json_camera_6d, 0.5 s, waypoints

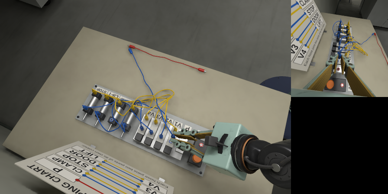R 116 145 678, -51 5 86, 42 -86 29, 12. Camera 839, -8 -37 -92
{"arm": {"position": [0.116, 0.145, 0.678], "rotation": [-0.751, -0.515, -0.413, 0.425, -0.856, 0.295], "gripper": 0.012}}

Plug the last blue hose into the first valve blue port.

{"arm": {"position": [0.116, 0.167, 0.721], "rotation": [-0.702, -0.518, -0.490, 0.413, -0.855, 0.313], "gripper": 0.000}}
